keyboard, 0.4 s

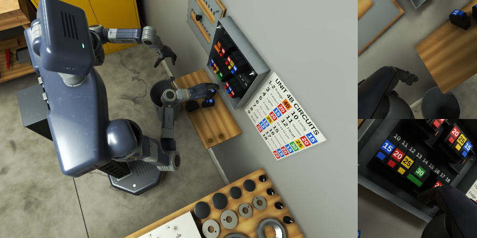R 185 932 552, 63 75 20, 72 -66 20, 96, tips 15 -12 123, 24 106 124, 6 106 125, -10 40 66, -21 39 59. L -52 962 758, -19 98 -9, -89 -21 -41, 96, tips 15 12 123, 23 -104 125, 6 -106 125, -10 -40 66, -22 -39 59. Base. Camera 1989, 3 92 39, 100 -3 0

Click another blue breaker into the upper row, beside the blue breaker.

R> d11 f62 w9 k5 e2 j15
